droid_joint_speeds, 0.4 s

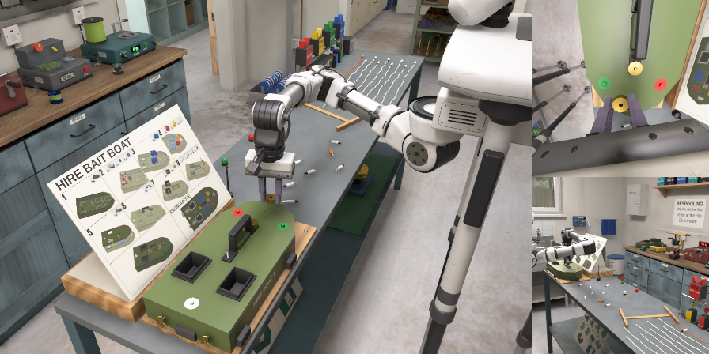R joints 25 99 -75 120 -74 98 -7, 563 234 151, 0 -1 -100, 97 25 0, 26. Torso joints 630. Base. Camera 163 1028 790, 39 -74 -55, -89 -45 -2

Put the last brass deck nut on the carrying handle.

[-0.79, 0.12, -0.08, -0.82, -0.03, 0.09, -0.71, 1.00, -0.004, 0.000, 0.000, 0.000]
